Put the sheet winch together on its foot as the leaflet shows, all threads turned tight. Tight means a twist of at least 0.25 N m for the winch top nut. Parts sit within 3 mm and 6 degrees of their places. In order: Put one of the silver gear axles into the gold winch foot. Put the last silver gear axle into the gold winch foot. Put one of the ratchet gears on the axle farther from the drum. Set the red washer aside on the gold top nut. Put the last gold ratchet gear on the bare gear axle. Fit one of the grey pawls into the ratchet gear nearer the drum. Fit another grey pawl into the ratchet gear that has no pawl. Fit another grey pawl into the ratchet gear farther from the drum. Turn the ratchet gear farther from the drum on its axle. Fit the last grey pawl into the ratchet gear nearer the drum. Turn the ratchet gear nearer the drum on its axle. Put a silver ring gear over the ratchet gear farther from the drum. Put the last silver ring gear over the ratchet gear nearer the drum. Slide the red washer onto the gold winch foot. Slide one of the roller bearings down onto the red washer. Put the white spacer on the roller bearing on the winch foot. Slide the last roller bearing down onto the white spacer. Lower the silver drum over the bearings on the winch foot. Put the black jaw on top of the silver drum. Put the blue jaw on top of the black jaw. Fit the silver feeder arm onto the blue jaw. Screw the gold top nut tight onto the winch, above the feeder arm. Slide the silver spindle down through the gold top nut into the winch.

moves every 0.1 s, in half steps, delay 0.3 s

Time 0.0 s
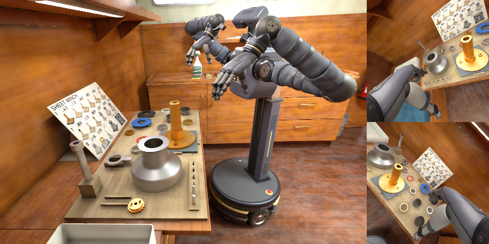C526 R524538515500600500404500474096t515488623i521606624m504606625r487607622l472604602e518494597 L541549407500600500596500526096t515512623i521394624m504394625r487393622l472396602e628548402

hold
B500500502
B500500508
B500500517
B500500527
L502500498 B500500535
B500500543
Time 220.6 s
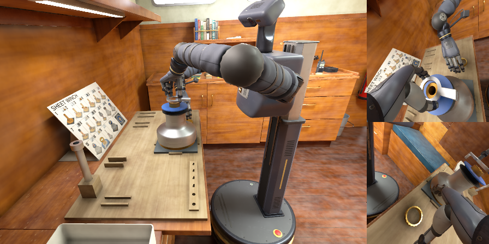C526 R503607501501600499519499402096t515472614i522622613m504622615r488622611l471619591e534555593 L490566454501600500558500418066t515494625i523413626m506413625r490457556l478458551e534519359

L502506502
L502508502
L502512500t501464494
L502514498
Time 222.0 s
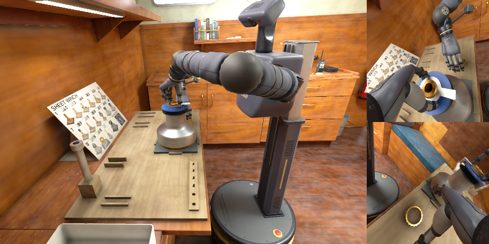C526 R503607501501600499519499402096t515472614i522622614m504622615r488622612l471619591e534555593 L489572453504600503560500420066t515493625i523413626m506412625r490457556l478458551e534522358

Rt500511506i501489506m502489507r503443452l507432465
Rt501506503i500494503m501493504r503478461l507462457
Rt500503501r501496482l502492470
Rt499501500
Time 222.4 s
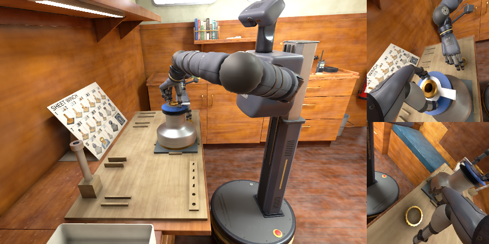C526 R503607501501600499519499402096t515485622i524609623m506609624r489544586l477547591e534555593 L489572453504600503560500420066t515493625i523413626m506412625r490457556l478458551e534522358

R502502500500498500500t499504501i500496501m500496500r500500497l500500495 Lt501473496i499514499m501513498
R504510503500488500500t499507502i500489502m500489500r500500498l500500498 Lt500491500i500505500m500505500
R505518507502478500500t500508502i500493501e493504495 L500498500t500501500i500499500m500499500
R507526509502470502500t500506501i500495500m500495500e489506490 L500496500t500502500i500498500m500498500
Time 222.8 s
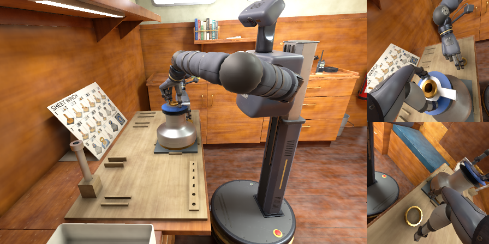C526 R503607501501600499520499402096t515488623i523605624m506606625r490540567l479539561e534555593 L489572453504600503560500420066t515494625i523413626m506412625r490457556l478458551e534522358

R507528509500468502500i500498500m500498500e489508490 L500494498500498500500t500502500i499496500m500497500
R507528507500474500500 L495486493500492502500t500503500i500496500m500496500
R503524505502484500500t500500499 L486480486500482502500t500508500i500492500m500492500r500502503l500501504
R502514502502492500500t500500499 L461478460502472502500i501494500r500502506l500501503
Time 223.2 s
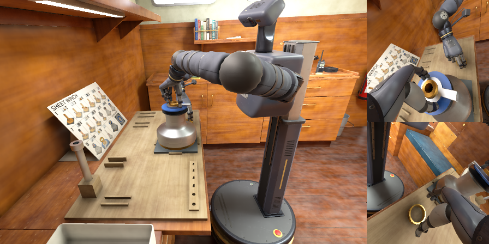C526 R504612503500600500539500408085t515496625i523596626m506596625r490540566l479539560e532556591 L489571453504600503560500420071t514496624i523410626m506410625r490457556l478458551e534522358

Rt500501500m500498500 L438482435500466502500t501504500r500501504l501502506e523492483
Rt500508501i500496500m500495500r500500498l500500498 L424488419500464500500r500500502l500500503
Rt500502500i500501500m500499500r500499500l501500500 L421492414500464500500r500500502l500500503
Rt500507500i500498500m500497500r500500499l501500499 L421496412498466500500l500500502
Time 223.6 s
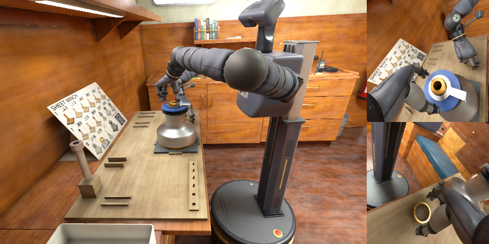C526 R505615504500600501546500411083t515497625i523595626m506595625r490540566l479539560e531558590 L481567445502600504574501432086t514504624i524403626m506403625r490459561l478460555e537520356

Rt500497499i500502500m500503500r500500501l500500501 L421496412498466502500r500500502
L423496413498466502500r500500502e502498498
L424498411496468501500r500500502l501500501e497496504
L421496412496468501500r500500502e491498509
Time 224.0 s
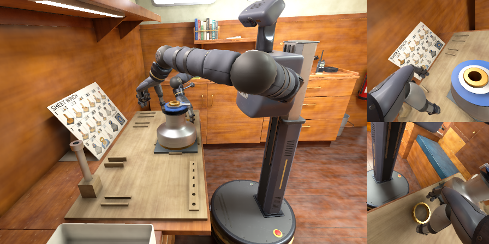C526 R504615504500600501546501411075t515503625i523594626m506592625r490540565l479539559e531558590 L464565426501600504589501454086t515504625i524403626m506403625r490459563l478460558e539522354

Rt500499500 L421496414498468502500e484504512
R500500500 L421496414498468502500r500501501l500501501e479502517
L421498412498466502500r500501501e475500523
L421496412498466502500
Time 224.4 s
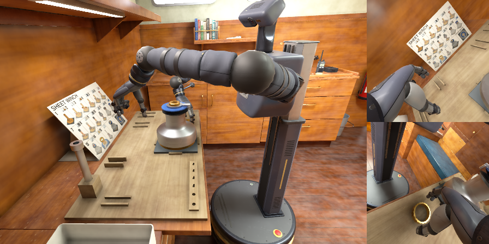C526 R505615504500600501546501411081t515499624i523595626m506595625r490540566l478539560e531558590 L447565407500600502597500476086t515504625i524403626m506403625r490459565l479460559e537522355

L423498415498466502500
L426500421498468502500
L437502433498472502500
L463502463498482500500
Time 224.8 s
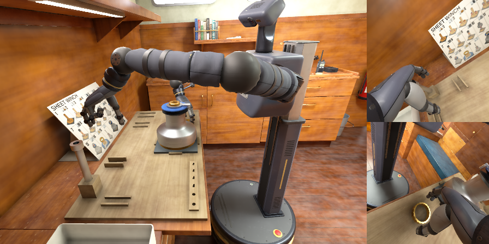C526 R505615504500600501546501411081t515499624i523595626m506595625r490540566l478539560e531558590 L431564388500600502600500501086t515504625i524403626m506403625r490460566l478461560e531523361

L488500488
L500498502498500502500
hold
L500498500
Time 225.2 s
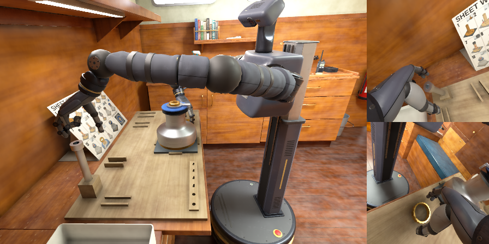C526 R504615504500600501546501411081t515499624i523595626m506595625r490540566l478539560e531558590 L422565379500600501599500515086t515504625i524403626m506403625r490460566l478461560e525524368

hold
hold
hold
hold
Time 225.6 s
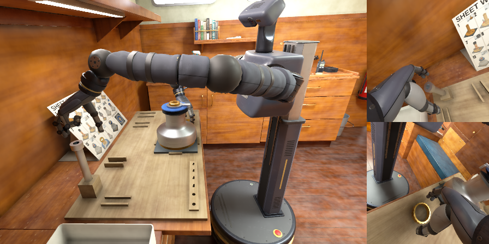C526 R505615504500600501546501411081t515499624i523595626m506595625r490540566l478539560e531558590 L422564379499600500599501515086t515504625i524403626m506403625r490460566l478461560e525524367

L500500502
L500500502
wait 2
R502508502t500505500i500497500m500495500
R502518502498500502500
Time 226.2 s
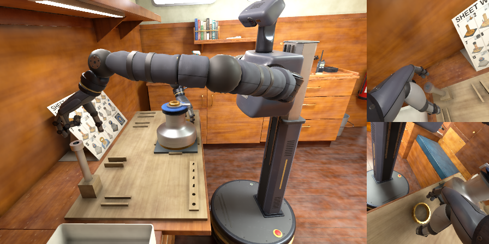C526 R505615504500600501546501411081t515499624i523595626m506595625r490540566l478539560e531558590 L422564379499600500599501515086t515504625i524403626m506403625r490460566l478461560e525524368

R502520502t500505500m500495500
R502516502t500505500i500497500m500495500
R502512500t500505500m500495500
R500510500t500505500i500497500m500495500
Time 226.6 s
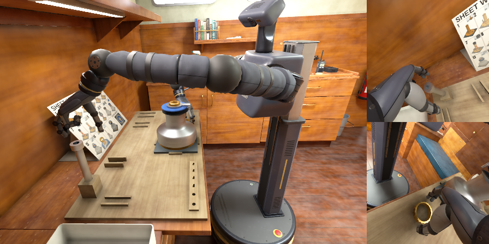C526 R505618504499600500546500411073t515503624i523593626m506590625r490540566l478539560e531559591 L422564379499600500599501515086t515504625i524403626m506403625r490460566l478461560e525524368

Rt500505500i501497500m500495500
Rt500505500m500495500
Rt500504500i500497500m500495500
Rt500499500i500497500m500495500
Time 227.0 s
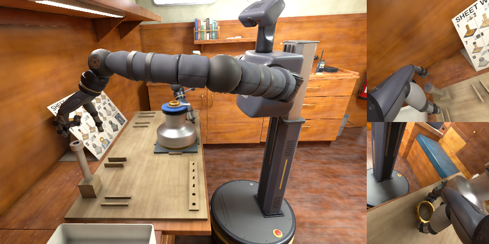C526 R505620504499600500546500411063t515509624i523589626m506584625r490540566l478539560e531560591 L422564379499600500599501515086t515504625i524403626m506403625r490460566l478461560e525524368

Ri500497500m500500499
Ri500497500
Ri500497500m500501500
Ri500497499
Ri500496499
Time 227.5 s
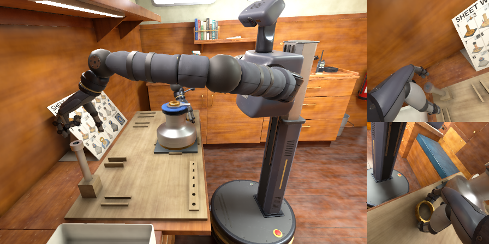C526 R505620504499600500546500411059t515509624i524584626m506582625r490540566l478539560e531560591 L422564379499600500599501515086t515504625i524403626m506403625r490460566l478461560e525524368

Ri500495500
Ri500495500
R500496500t500503500i500499500m500499500 L500500498t500496500i500503500m500504500
R500478498t500510500i499497500m500496499r500500499l501500499 L493502491500494500500t500489500i500511500m500512500
R499452494t501516499i499495500m500493499r500500497l501500497 L486504484500488500500t500489500i500511500m500512500
R495420477498498500500t501517498i499492499m500492498 L481506477500484498500t500493500i500505500m500506500
R490398458t501516498i499490499m500491498r500500497l501500497e467460477 L477506475500482498500t500493500i500503500m500504500r500500499l501500499
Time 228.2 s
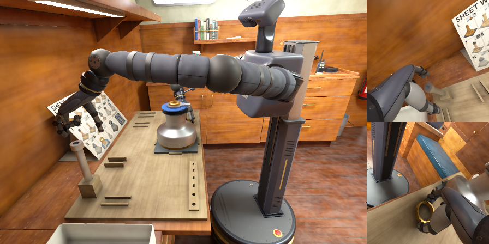C526 R505620504499600500546500411057t515508624i524579625m506582626r490540566l478539560e531560591 L422564379499600500599501515085t515503625i524403626m506403625r490460566l478461560e525524368

R488388444496498499500r500500497l501500497 L483510479500484500500t500499500i500503500r500499500l501500500
R486386438 L491514489500490500500t500495500m500504500
R487388436t500517498r500500497l500500498 L497510495t501483498i499509499m500510498r500500498l500499498
R485392431498498500500r500500497l500500498e451454443 Lt500496500i500502500m500502500r500501500l500499500
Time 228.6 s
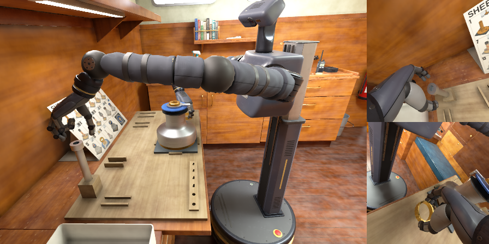C526 R503601498499600498547499412053t515511624i524580625m506580625r490540562l479539556e525552586 L417566375500600500596500527061t515491625i524414626m506415625r490460565l479461559e520526373

R480398425496498499500e451452433 Lt499504500i500499500m500498500r500500501
R475406418e452450423 Ll500500501
R471424405500502500500t501517498m500492499r499501498l500501499e452456409
R466442394e456458397 Lt500502500
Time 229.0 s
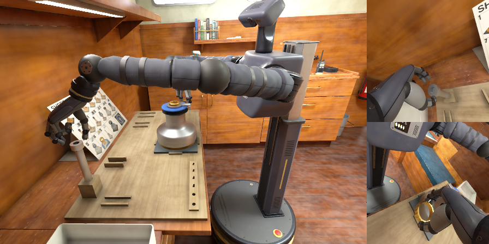C526 R500578484500600496548497412053t515511624i523579625m506580625r491540559l479539553e515543574 L417567374500600501596500529046t516482624i523419625m506421625r490460565l479460559e520527374

R466468396502502500500e464470398
R470490411504502501500r500502499l500501499e473480405
R480510443504502501500 L502498500
R490522472504502503500
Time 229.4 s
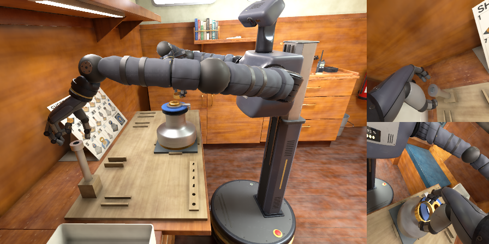C526 R493563463500600497547497412053t515511624i523579625m506580625r490540557l479540552e505534553 L417567374500600500596500529057t515490625i524417625m506417625r490460566l479460559e520527374

R495516493
R500506500
hold
hold
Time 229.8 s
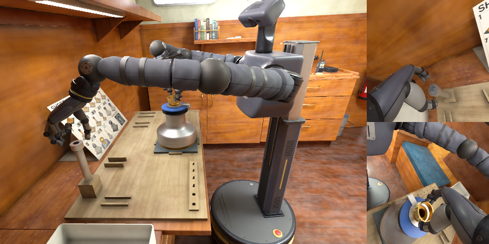C526 R489565452500600500546500411053t515511624i523579625m506580625r490542556l478541551e503533544 L417567373500600500596500529058t515490625i524417625m506417625r490459566l479460559e520527374

hold
hold
hold
hold
